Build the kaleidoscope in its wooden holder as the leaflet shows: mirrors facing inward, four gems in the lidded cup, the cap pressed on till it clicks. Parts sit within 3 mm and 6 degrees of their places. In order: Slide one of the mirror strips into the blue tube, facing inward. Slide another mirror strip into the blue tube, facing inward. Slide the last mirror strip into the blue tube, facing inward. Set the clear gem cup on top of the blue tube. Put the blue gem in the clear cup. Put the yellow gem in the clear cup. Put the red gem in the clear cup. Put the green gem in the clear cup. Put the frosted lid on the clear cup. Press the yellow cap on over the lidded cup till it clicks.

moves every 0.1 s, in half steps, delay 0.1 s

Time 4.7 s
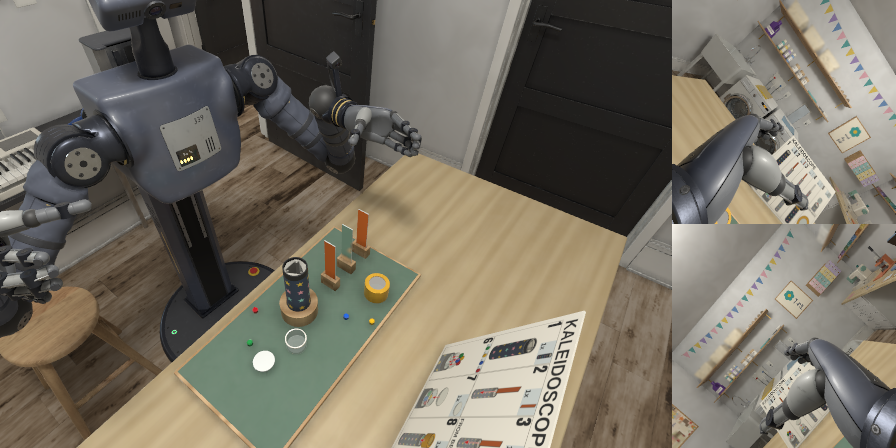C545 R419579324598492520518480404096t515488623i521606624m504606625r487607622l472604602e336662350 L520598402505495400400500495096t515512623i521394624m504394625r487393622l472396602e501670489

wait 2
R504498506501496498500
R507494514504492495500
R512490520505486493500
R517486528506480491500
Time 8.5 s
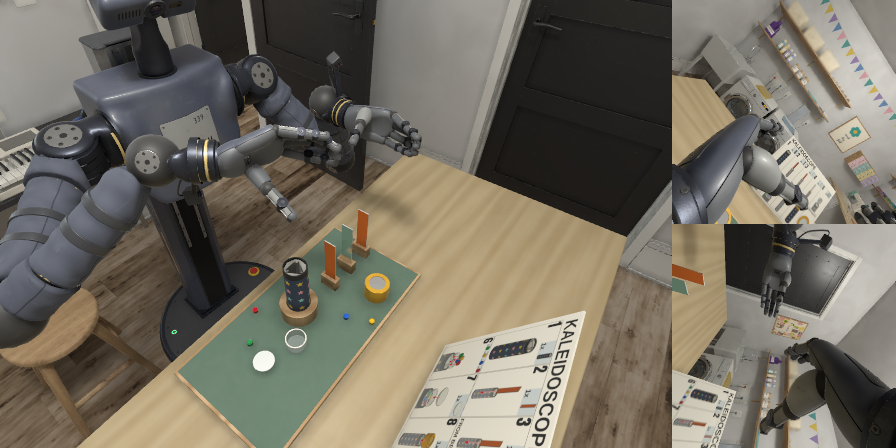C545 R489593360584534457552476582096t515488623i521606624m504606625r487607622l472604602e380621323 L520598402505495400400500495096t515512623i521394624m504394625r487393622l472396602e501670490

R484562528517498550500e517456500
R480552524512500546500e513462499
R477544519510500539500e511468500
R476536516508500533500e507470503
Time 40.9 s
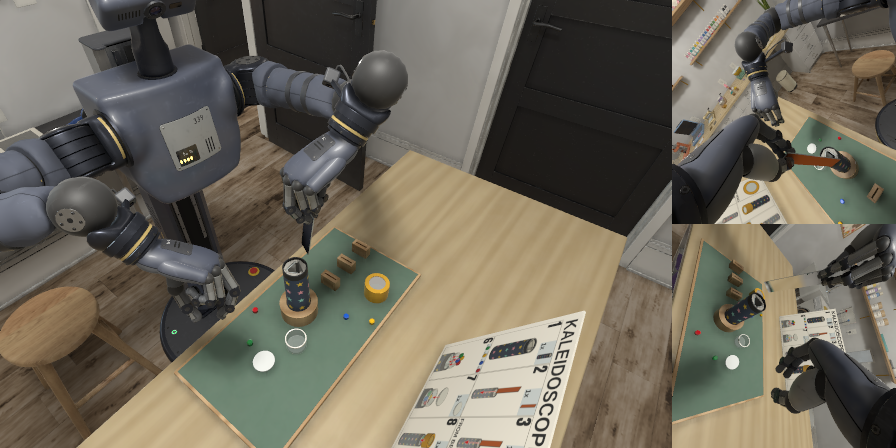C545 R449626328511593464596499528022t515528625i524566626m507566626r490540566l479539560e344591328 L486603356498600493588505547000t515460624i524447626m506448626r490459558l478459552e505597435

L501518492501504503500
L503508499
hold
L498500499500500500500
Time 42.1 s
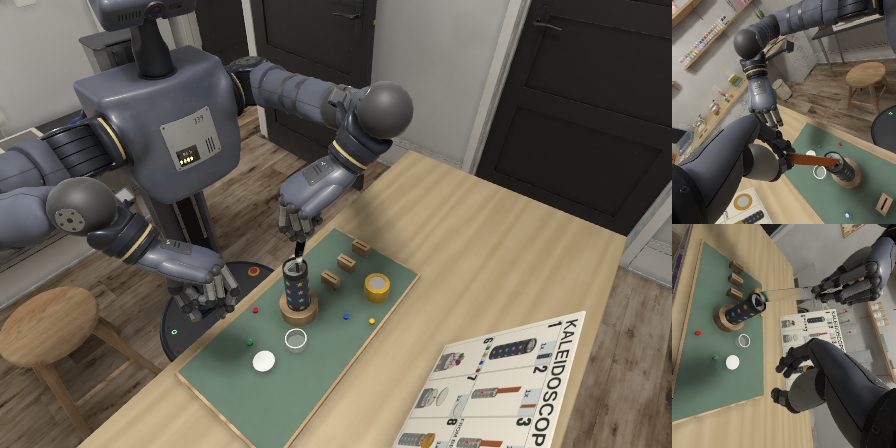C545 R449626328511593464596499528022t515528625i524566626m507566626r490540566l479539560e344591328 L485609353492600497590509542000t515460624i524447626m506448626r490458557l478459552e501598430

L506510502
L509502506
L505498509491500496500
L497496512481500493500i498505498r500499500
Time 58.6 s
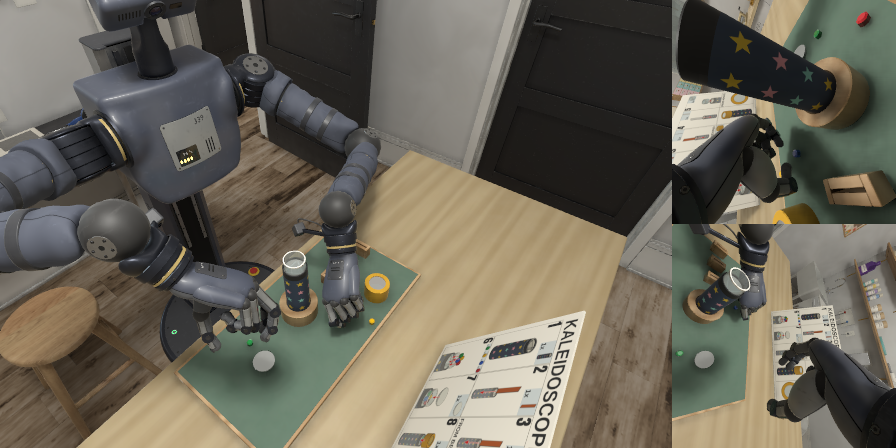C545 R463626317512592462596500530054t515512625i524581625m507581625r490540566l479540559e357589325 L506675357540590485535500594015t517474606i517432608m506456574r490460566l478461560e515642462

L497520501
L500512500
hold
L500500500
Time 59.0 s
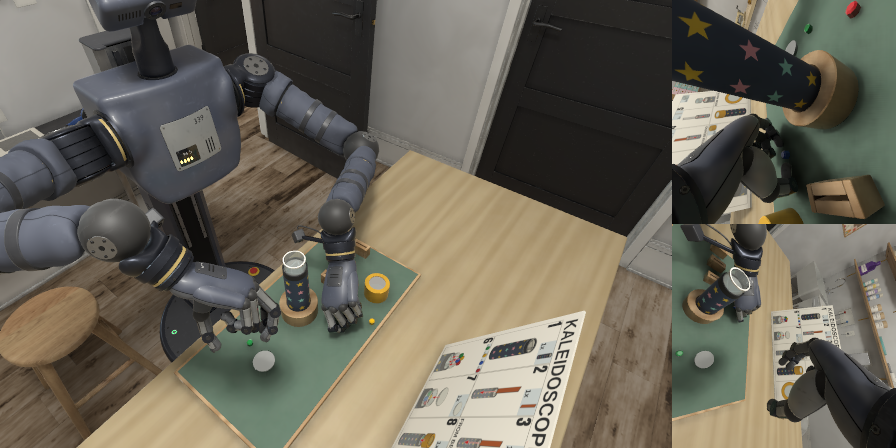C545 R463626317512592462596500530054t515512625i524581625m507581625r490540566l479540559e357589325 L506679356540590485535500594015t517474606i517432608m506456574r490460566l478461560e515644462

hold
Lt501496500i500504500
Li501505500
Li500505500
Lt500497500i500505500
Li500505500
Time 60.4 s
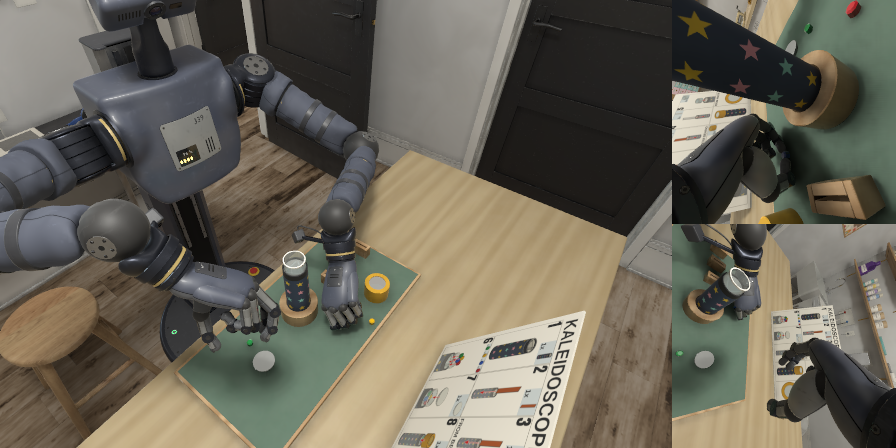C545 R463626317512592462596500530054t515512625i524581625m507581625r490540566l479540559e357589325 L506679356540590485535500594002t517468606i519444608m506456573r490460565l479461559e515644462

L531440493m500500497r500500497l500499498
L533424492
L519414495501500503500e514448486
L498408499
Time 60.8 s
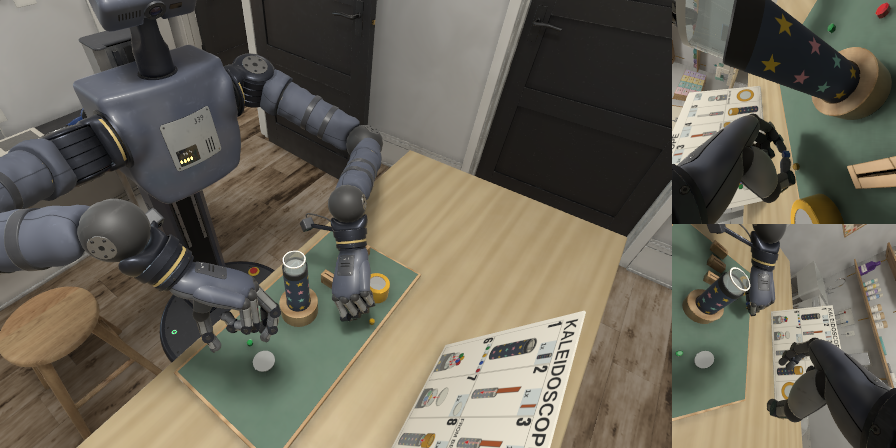C545 R463626317512592462596500530054t515512625i524581625m507581625r490540566l479540559e357589325 L512667355540590485535500594002t518467606i519443608m506456569r490460562l479460556e517638461

L474410505
L456416508
L442424511
L430434513
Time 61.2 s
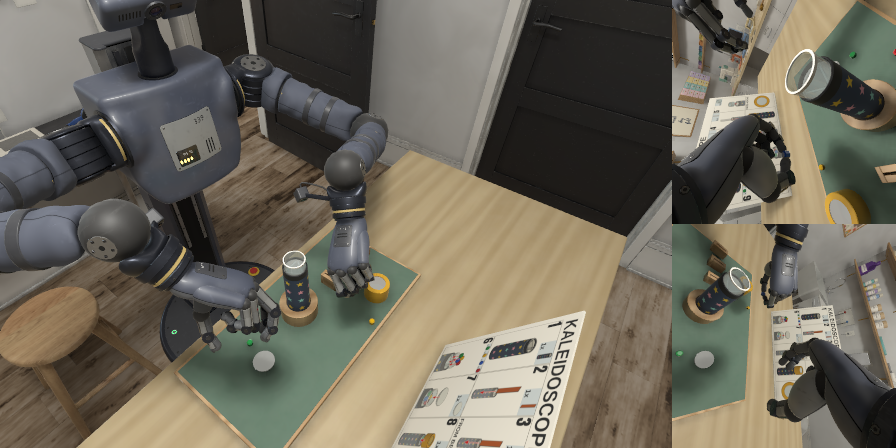C545 R463626317512592462596500530054t515512625i524581625m507581625r490540566l479540559e357589325 L507647356539591485535500594001t518467606i519443608m506456569r490460561l479460556e519627457

L423444515
L419454515501500503500
L421470516
L426490514
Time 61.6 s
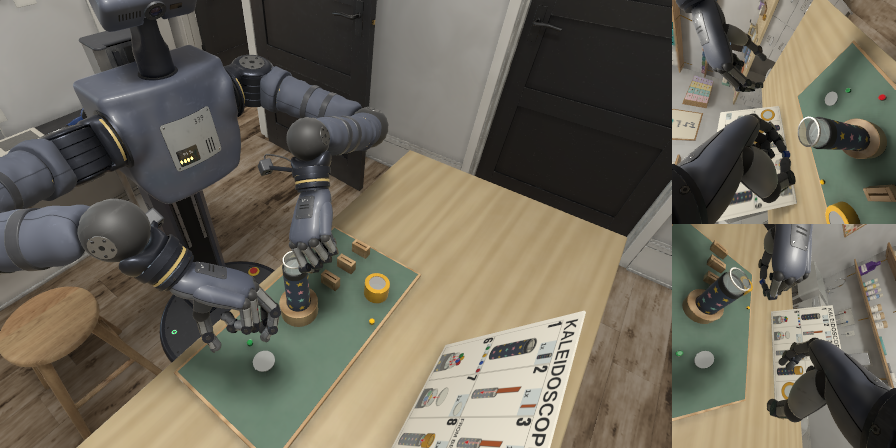C545 R463626317512592462596500530054t515512625i524581625m507581625r490540566l479540559e357589325 L490634359539591485535500594001t518467606i519443608m506456569r490460561l479460556e517621451

L449510510
L473522504
L490518503
L497506501
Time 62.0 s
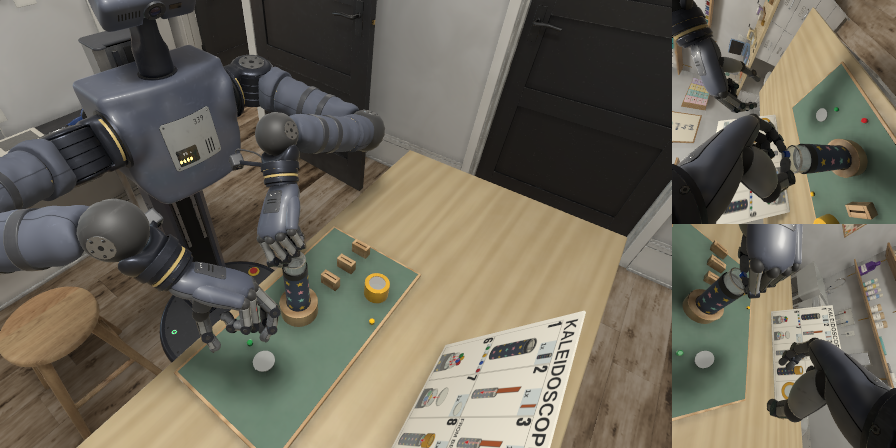C545 R463626317512592462596500530054t515512625i524581625m507581625r490540566l479540559e357589325 L478635361539591485535500594001t518467606i519443608m506456569r490460561l479460556e515622447

hold
hold
Lt500499499i500502499
Lt499500500i500501500
Lt500502500i500498500
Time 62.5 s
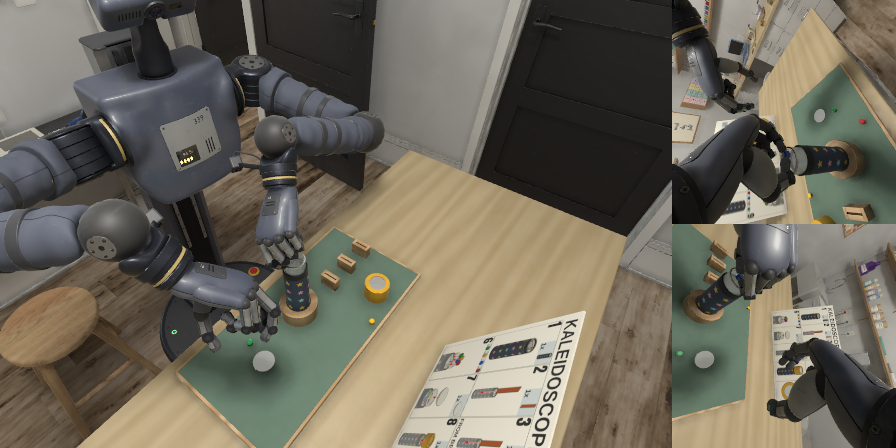C545 R463626317512592462596500530054t515512625i524581625m507581625r490540566l479540559e357589325 L478636361538591485535500594002t518467606i519443608m506456569r490460561l479460556e515622447

Lt500504501i500497500
Lt501504500i500496499
Lt500507500i499491500m500500501r500500501l500500501
Lt500504500i499492500m500500503r500500502l500500502
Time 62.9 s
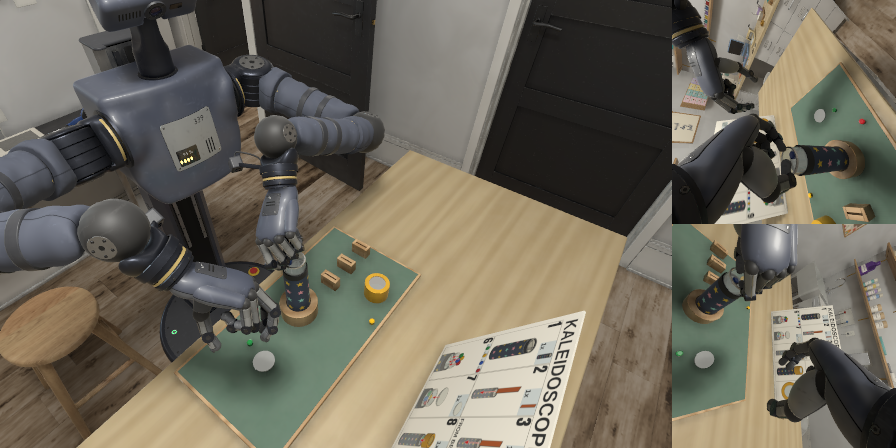C545 R463626317512592462596500530054t515512625i524581625m507581625r490540566l479540559e357589325 L478636361538591485535500594006t518470607i519440608m506456569r490460561l479460556e515622447

Lt499502500i499494500m500500504r500500503l500501502
Lm500500504l500501502
Lr500500502
Lr500500502l500500502
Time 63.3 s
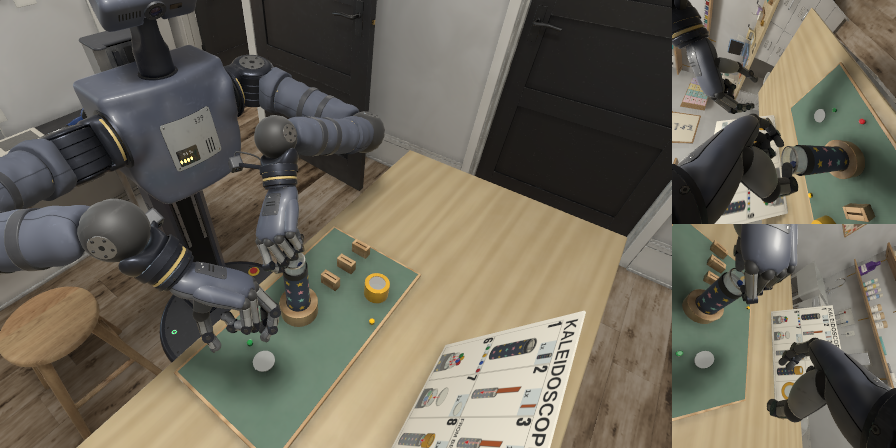C545 R463626317512592462596500530054t515512625i524581625m507581625r490540566l479540559e357589325 L478636361538591485535500594014t517474607i518432608m506456573r490460564l479461558e515622447

hold
L504488500500502500500i499500500
L513468499500510500500
L535466494500520500500
L565484489500528500500
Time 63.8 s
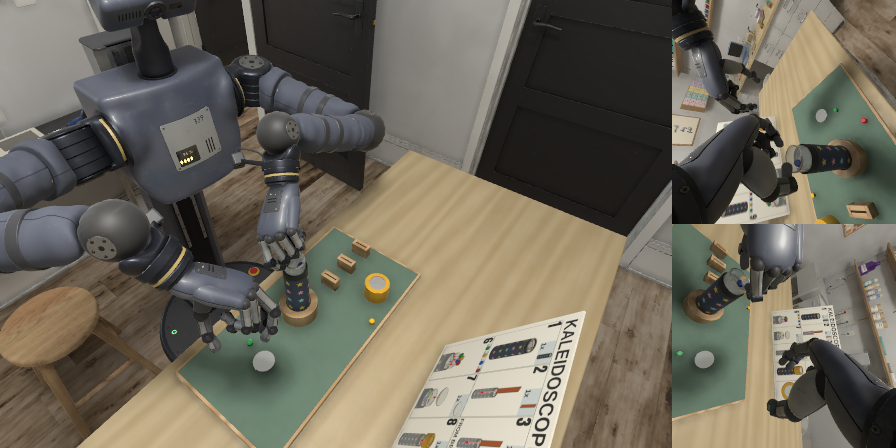C545 R463626317512592462596500530054t515512625i524581625m507581625r490540566l479540559e357589325 L479633361538591484538500592014t517474607i517432608m506456574r490460566l478461560e515620448

L583510486498534499500
L586530485498538499500
L581542485498538499500
L574554486498538499500
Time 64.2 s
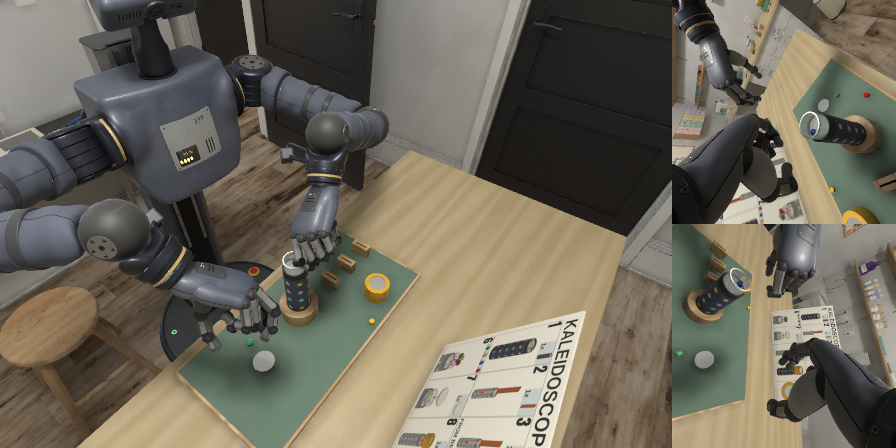C545 R463626317512592462596500530054t515512625i524581625m507581625r490540566l479540559e356589325 L495634357533591475560500580014t517474607i517432608m506456574r490460566l478461560e518623455

L565562487499538497500
L558570489497538497500
L551578490497538497500
L542584493499538497500
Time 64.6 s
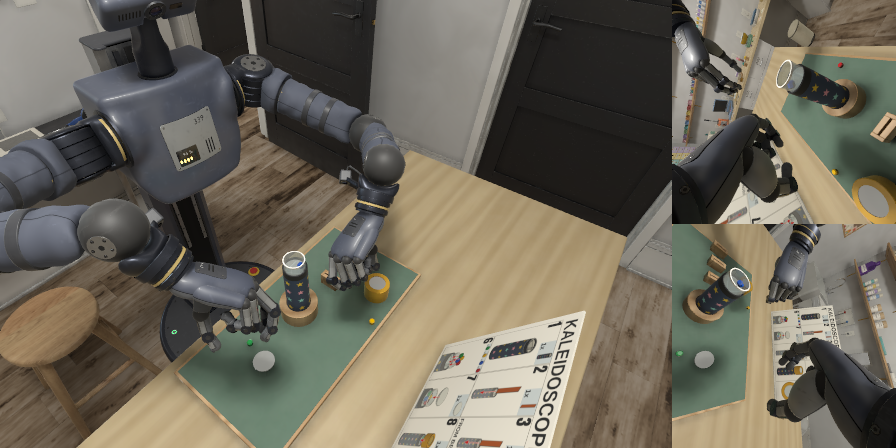C545 R463626317512592462596500530054t515512625i524581625m507581625r490540566l479540559e356589325 L510647354525590465580501560014t517474607i517432608m506456574r490460566l478461560e518630456

L530584495498538499500
L520582497499536497500
L512570498499530497500
L507548498499520497500e488504482
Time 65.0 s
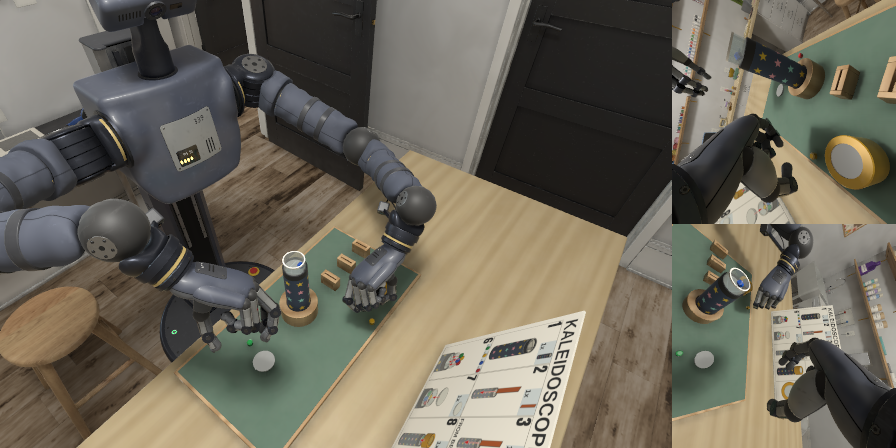C545 R463626317512592462596500530054t515512625i524581625m507581625r490540566l479540559e356589325 L517666353514590459594501535014t517474607i517432608m506456574r490460566l478461560e513636452

L502528501501512498500e494498489
L502512501500506500500
L500504500
hold
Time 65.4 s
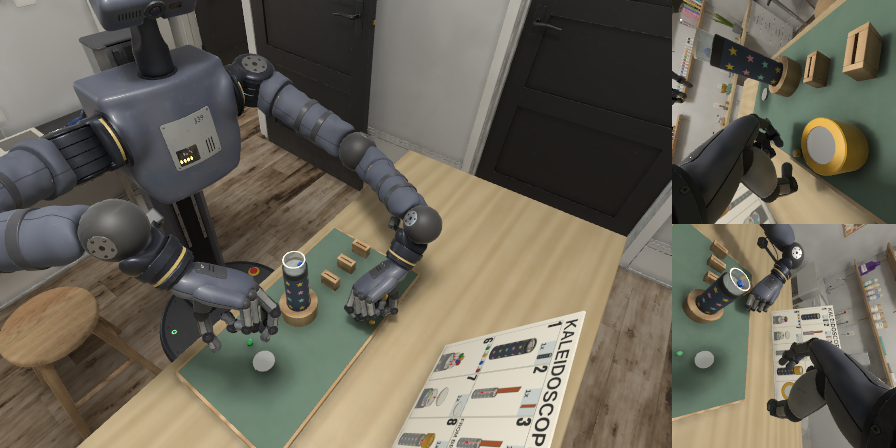C545 R463626317512592462596500530054t515512625i524581625m507581625r490540566l479540559e357589325 L518674353510590457597500524014t517474607i517432608m506456574r490460566l478461560e511636449

hold
hold
L503486499500496500500
L507474498500492500500
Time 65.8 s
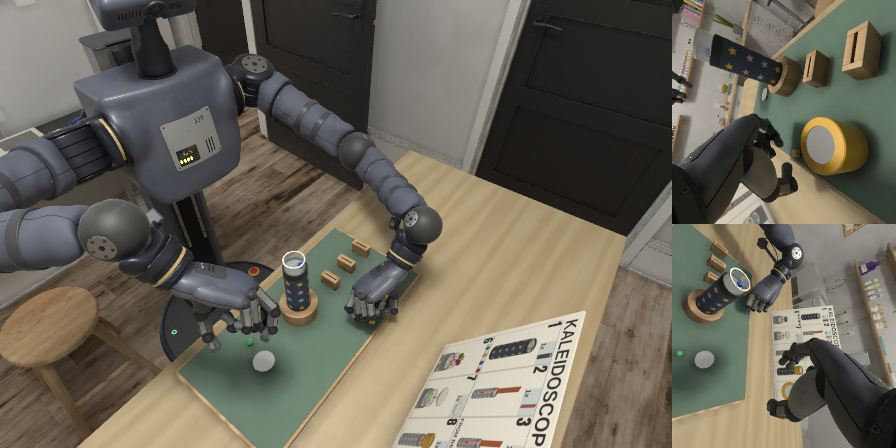C545 R463626317512592462596500530054t515512625i524581625m507581625r490540566l479540559e357589325 L518674353510590457597500524014t517474607i517432608m506456574r490460566l478461560e511637449

L516478493498484499500
L527492487498476499500
L532502485498472499500
L532506485499470497500
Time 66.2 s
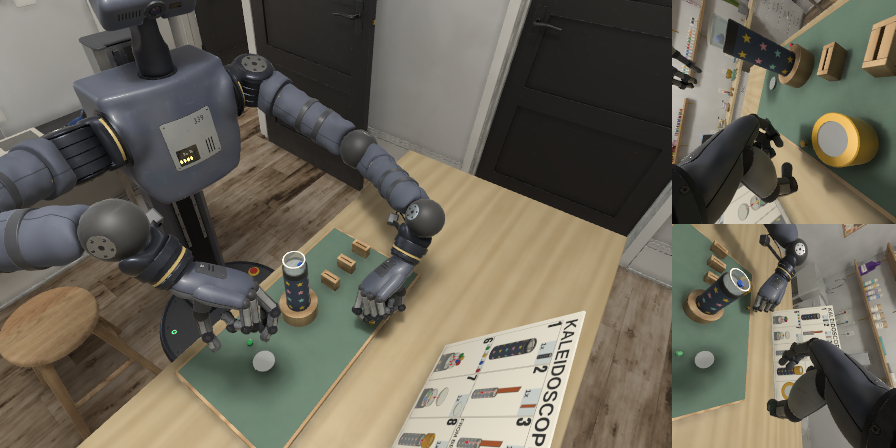C545 R463626317512592462596500530054t515512625i524581625m507581625r490540566l479540559e356589325 L523670351517589458593500538014t517474607i517432608m506456574r490460566l478461560e512635449

L529510486499472497500
L524512488498476499500
L514514493500482500500
L508512497500488500500
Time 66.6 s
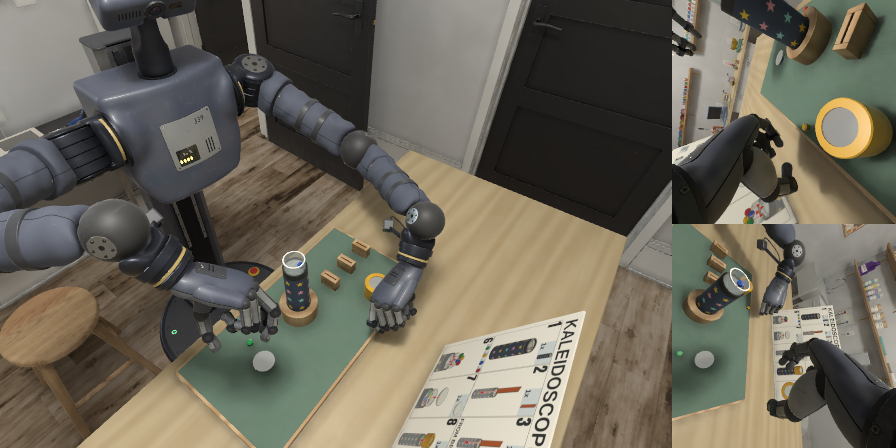C545 R463626317512592462596500530054t515512625i524581625m507581625r490540566l479540559e356589325 L529672348525589462583500556014t517474607i517432608m506456574r490460566l478461560e512636450

L503506499
L502502501498498499500
L500500500
hold
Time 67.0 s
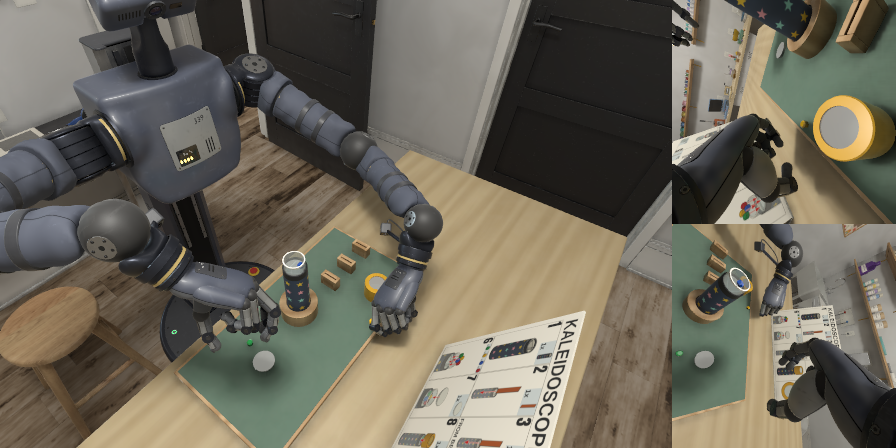C545 R463626317512592462596500530054t515512625i524581625m507581625r490540566l479540559e356589325 L530674348527589463581500559014t517474607i517432608m506456574r490460566l478461560e512637451

hold
L497486501500504500500
L492474503502508501500
L482478508502516501500
L471492512500526500500
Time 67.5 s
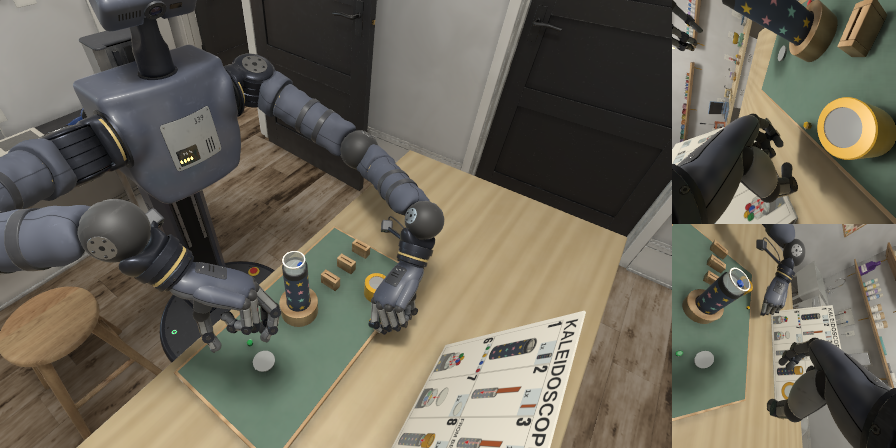C545 R463626317512592462596500530054t515512625i524581625m507581625r490540566l479540559e357589325 L529671348526589462582500557014t517474607i517432608m506456574r490460566l478461560e513636450

L468500515500530500500
L467506517502530501500e500498500
L468512515502526501500
L476514512502522501500
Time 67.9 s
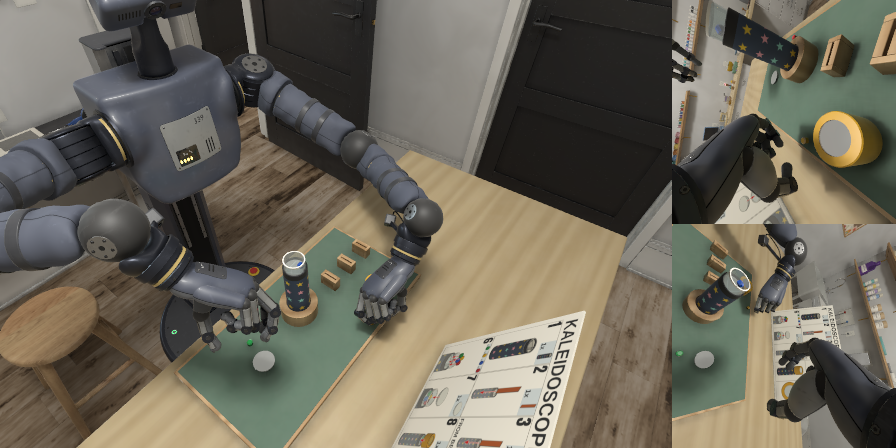C545 R463626317512592462596500530054t515512625i524581625m507581625r490540566l479540559e357589325 L522670351517589458593500538014t517474607i517432608m506456574r490460566l478461560e513636450

L484514507502518501500
L492512503502512501500
L497506503502506501500
L499502502500502500500
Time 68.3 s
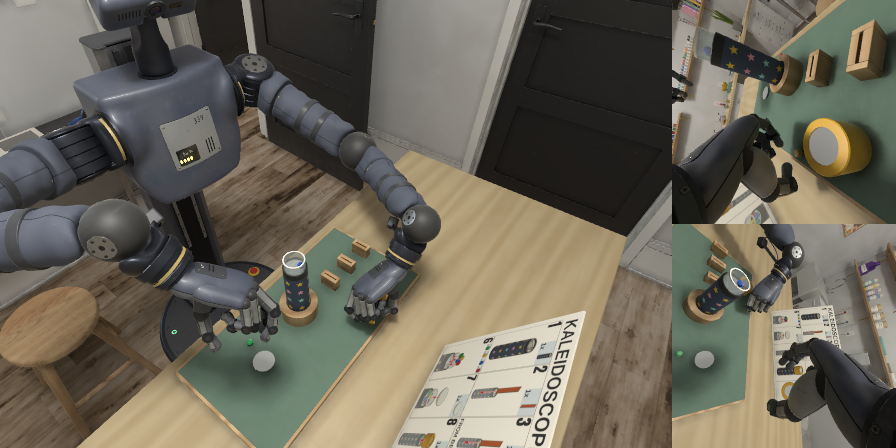C545 R463626317512592462596500530054t515512625i524581625m507581625r490540566l479540559e356589325 L518673352511590457597500525014t517474607i517432608m506456574r490460566l478461560e511637449

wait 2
L500500500
hold
L500502500
L500514500
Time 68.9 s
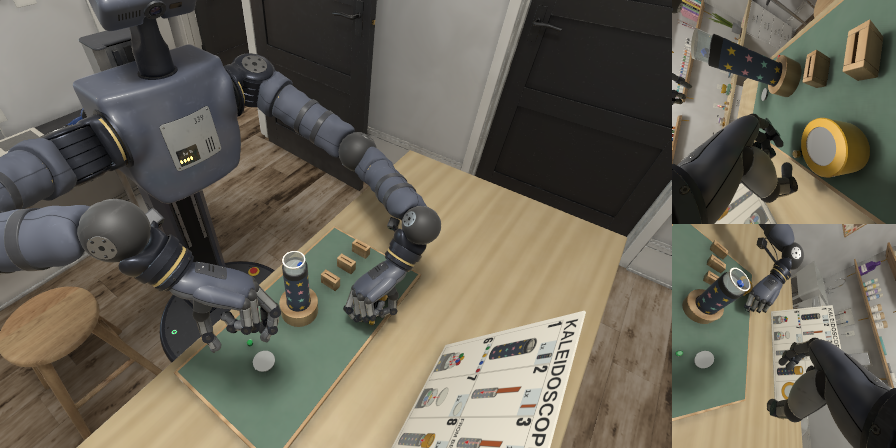C545 R463626317512592462596500530054t515512625i524581625m507581625r490540566l479540559e356589325 L517674352511590457597500524014t517474607i517432608m506456574r490460566l478461560e511637449

L500524500
L500526500
L498520499499502502500
L498510499
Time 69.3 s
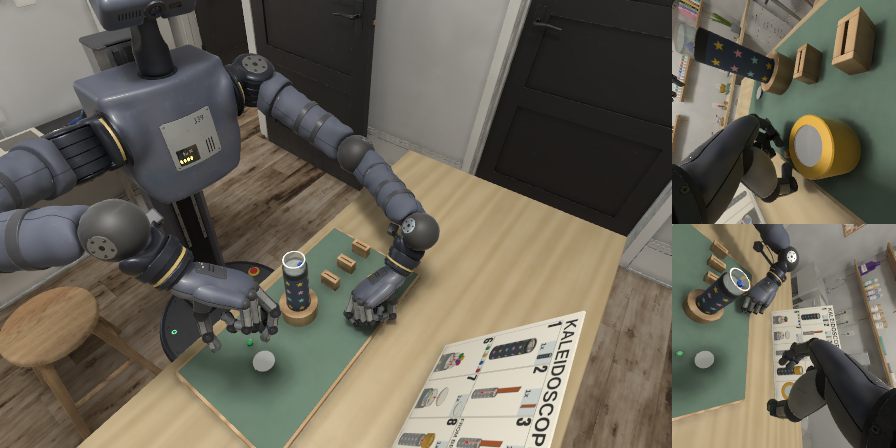C545 R463626317512592462596500530054t515512625i524581625m507581625r490540566l479540559e356589325 L517679352511590457597500524014t517474607i517432608m506456574r490460566l478461560e511639449

L500502500
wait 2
Lt500496500i500505500
Lt500495500i501505500
Li501506500
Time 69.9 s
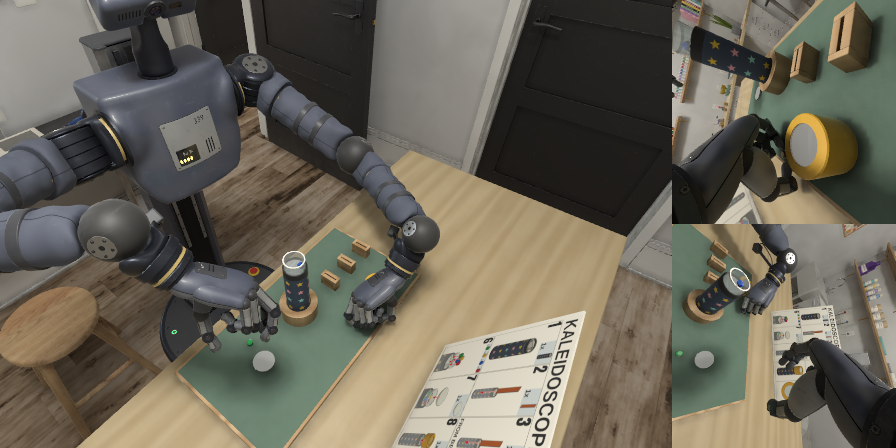C545 R463626317512592462596500530054t515512625i524581625m507581625r490540566l479540559e356589325 L517679352510590457597501523011t517472607i517434608m506456574r490460566l478461560e510639448

Li501506500
Li500506500
Lt500498500i500506500
Lt500497500i500506500
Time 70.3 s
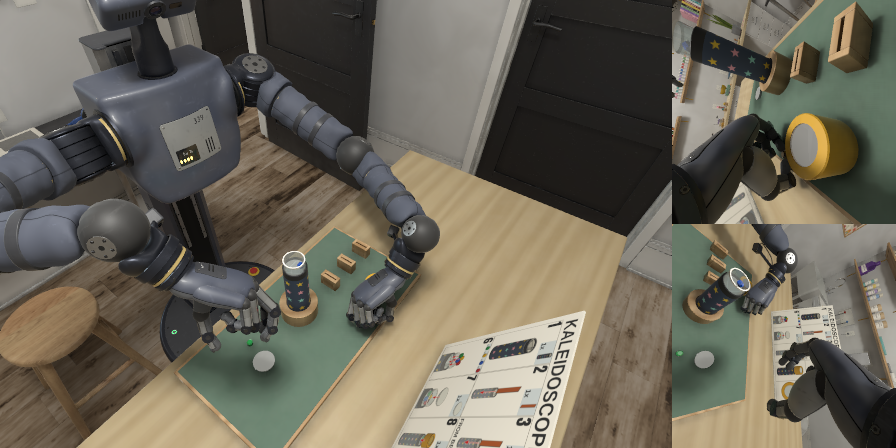C545 R463626317512592462596500530054t515512625i524581625m507581625r490540566l479540559e356589325 L517679352510590457597501523004t517469607i518441608m506456574r490460566l478461560e510639448

Lt500496499i501506499
Lt500500499i500502499
Lt501499498i501502498m500500498r500500498l501500498
L500498500m500500497r500500497
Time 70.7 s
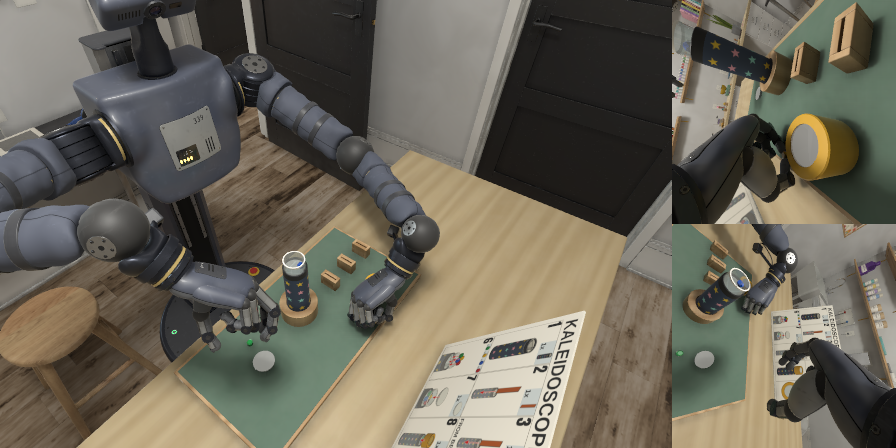C545 R463626317512592462596500530054t515512625i524581625m507581625r490540566l479540559e356589325 L517679352510590457597501523002t517468607i518444609m506456574r490460566l478461560e510639448

L499474502500498500500t501497499i501503499m500500497l501500497
L497446501502494501500i500503499m500500497r500500497
L488420502502492501500
L481402503502488501500t500498499i500504498m500500498r500499498l500499498e522464515
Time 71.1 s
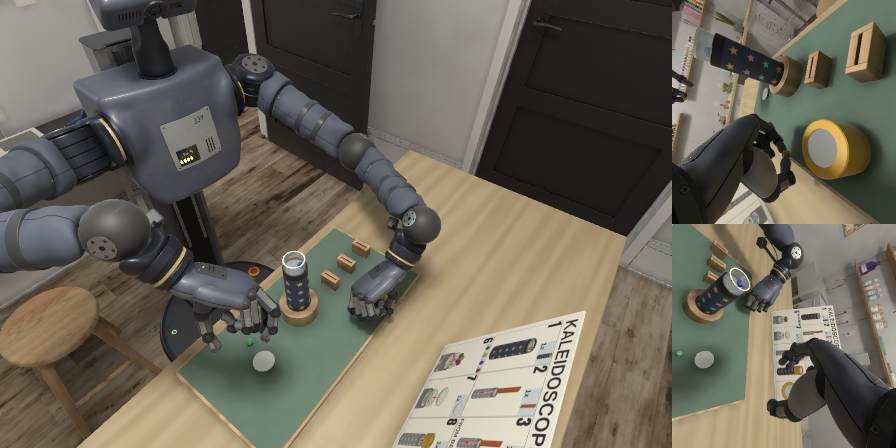C545 R463626317512592462596500530054t515512625i524581625m507581625r490540566l479540559e356589325 L517671352511590458597501526001t518467607i519444609m506456570r490460562l479461557e511637449

L471398508502486501500e523462518
L460400510502488501500
L448406512502488501500
L437412514502486501500
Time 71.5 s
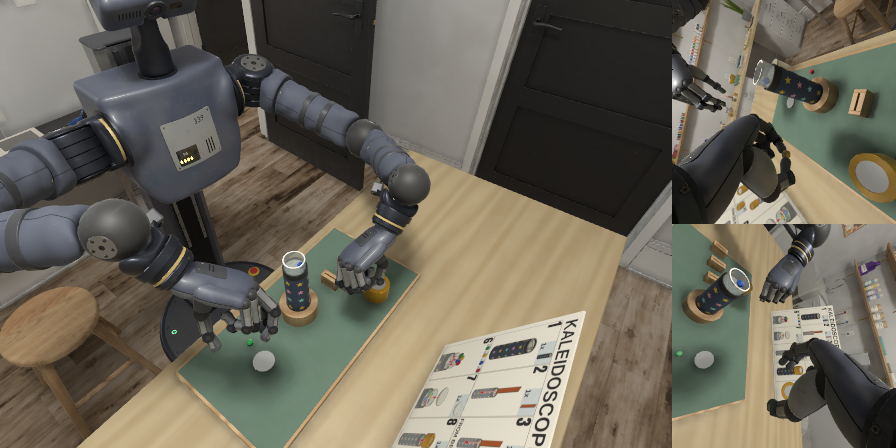C545 R463626317512592462596500530054t515512625i524581625m507581625r490540566l479540559e357589325 L510649354515590460594500535001t518467607i518444609m507456569r491459561l479460555e516629452

L426422518502486501500
L419434519502488501500
L415458520502488501500
L415484520501488503500e503492503
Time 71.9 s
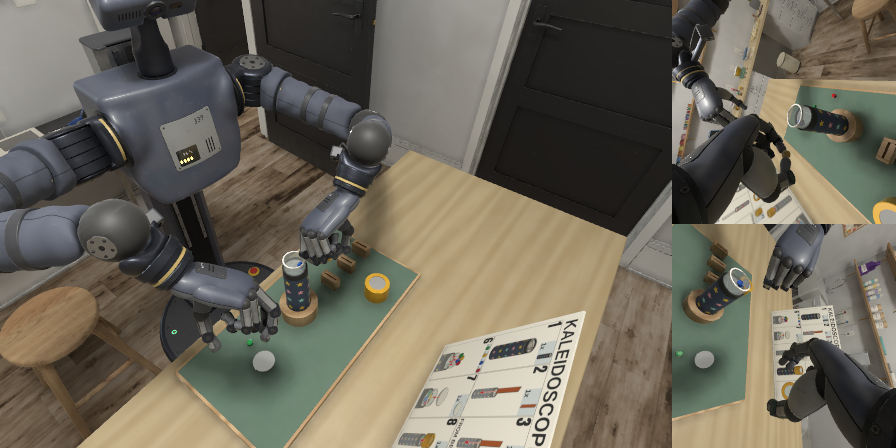C545 R463626317512592462596500530054t515512625i524581625m507581625r490540566l479540559e357589325 L493633358519591463589500545001t518467607i518444609m507456568r491459561l479460555e517624453

L440510515501490503500
L471526508
L488522502500498500500
hold
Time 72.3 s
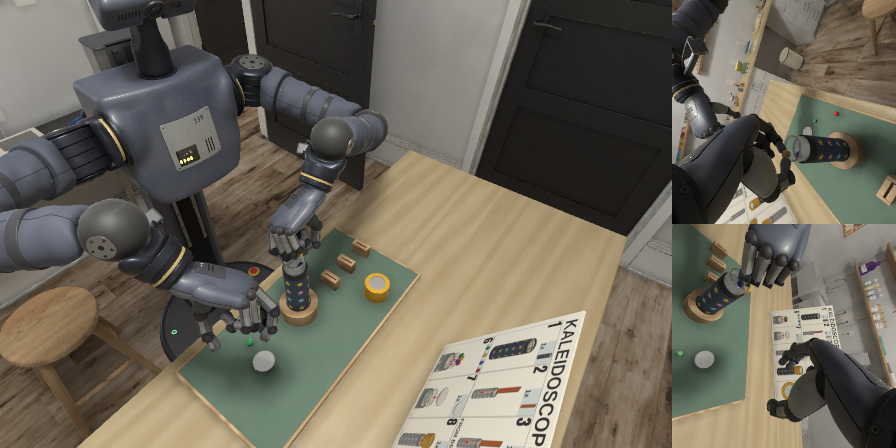C545 R463626317512592462596500530054t515512625i524581625m507581625r490540566l479540559e357589325 L482636361521591465587500550001t518467607i518444609m507456568r491459561l479460555e518624454

L500502500
hold
hold
Rt500498500i499504501m499496498
Rt500490501i496512502m498479488
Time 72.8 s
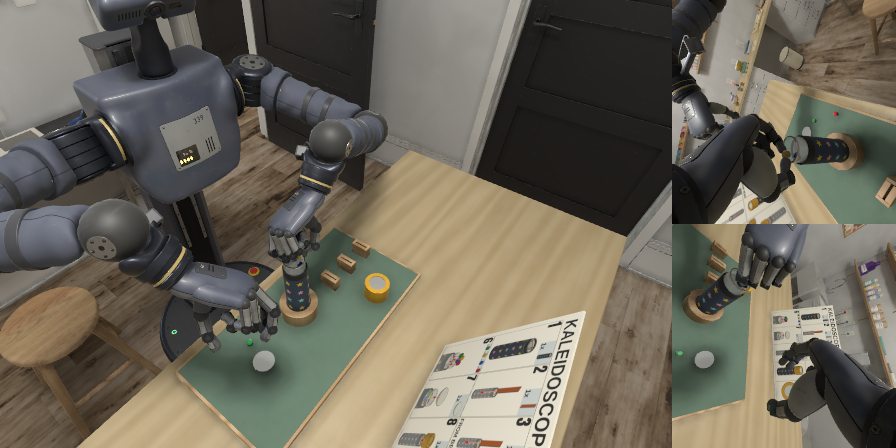C545 R463626317512592462596500530054t515512625i524581625m507581625r490540566l479540559e357589325 L481636361521591465586500550001t518467607i518444609m507456568r491459561l479460555e518625454

Rt500482500i494518500m499466470
Rt500479499i494519498m500471460
Rt500485498i494513497m502483462
Ri497507498m501494481
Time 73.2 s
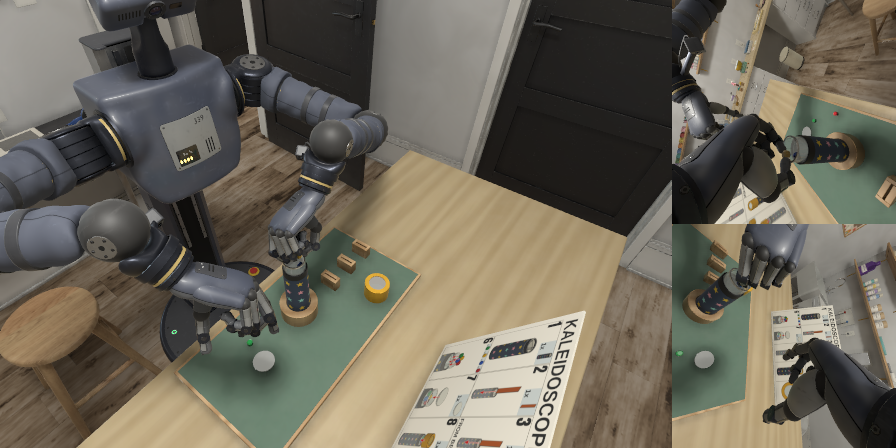C545 R463626317512592462596500530063t515496625i519599626m505549597r490540566l479540559e356589325 L482636361521591465586500550001t518467607i518444609m507456568r491459561l479460555e518625454

Rm500498493
Rm500500496
Rt500503501i499496501 Lt499499499i500503498
Rt500512502i499489502 Lt500499500i500501500
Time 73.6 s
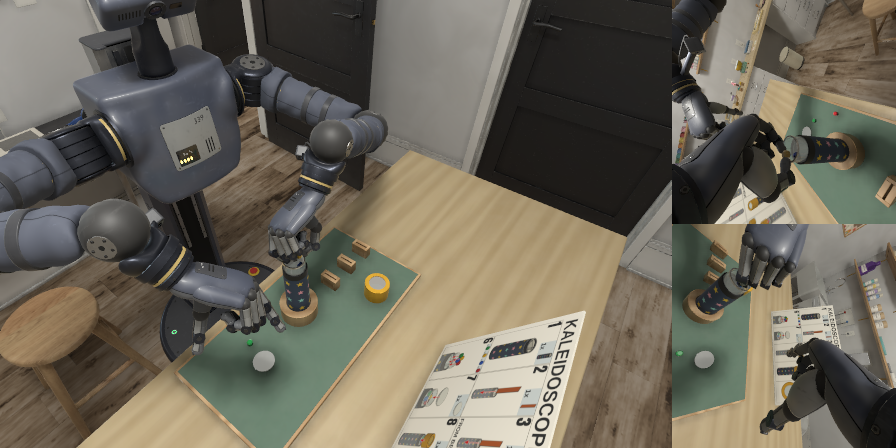C545 R463626317512592462596500530072t515488623i515606624m506544576r490540566l479540559e356589325 L482636361521591465586500550001t518467607i518444609m507456568r491459561l479460555e518625454

Rt500516500i499489501 Lt500501500i500499500
Ri500487496 Lt501502500i500498500
Rt500508495i500489492 Lt501504500i500497499
Rt500509489i501487483 Lt500505500i499496499
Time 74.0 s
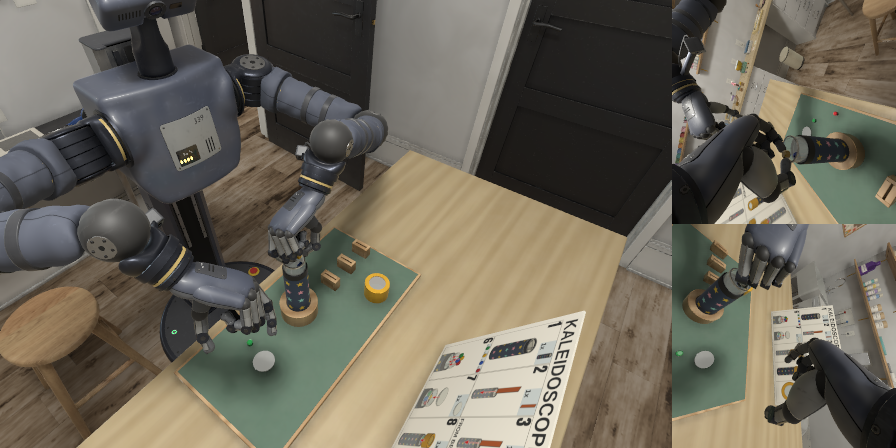C545 R463626317512592462596500530048t515504624i515589623m506544574r490540566l479540559e356589325 L482636361521591465586500550004t518468607i518442609m506456568r491459561l479460555e518625454

Rt501511484i501489486 Li499493500m500500502r500500502l500500502
Rt501510487i501490491 Lt499500500i499495500m500500504r500501503l500501502
Rt501511492i501490497 Lm500500505r500501504l500501503
Rt501510497i501494499
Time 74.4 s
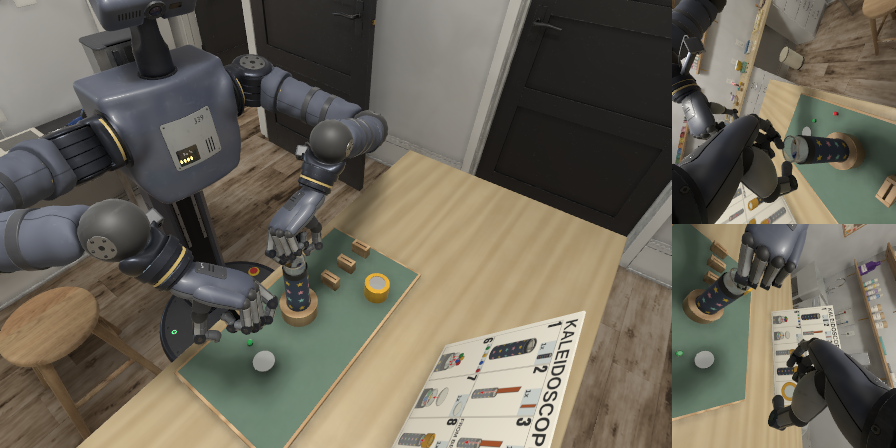C545 R463626317512592462596500530028t516516608i516575608m506544574r490540566l479540559e356589325 L482636361521591465586500550010t518472607i517436608m506457571r491460563l479460557e518625454

Rt501505499i501495500 Ll500500502
Ri500497500 Lr499500501
hold
Rt500501500 Lm500500501
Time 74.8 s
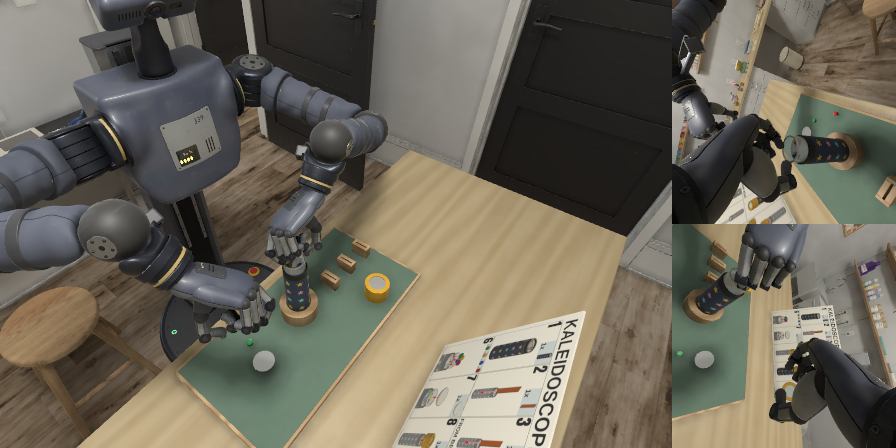C545 R463626317512592462596500530018t517523607i517568608m506544574r490540566l479540559e357589325 L482636361521591465586500550010t517471607i517435608m507457574r490460565l479461559e518625454

Rt499499500i500499500
Rt500502499i501496499m500500499r500500498l500500499
Rt500501500i500499500m500500501r499500500l500499500
Rt500504499i500497499m500500499r500500499l500500499
R499502504t500502500i499502500m500500501r500500501l500500501 L502494501500498500500
R493508517500492500500l500500501 L506476502500496500500
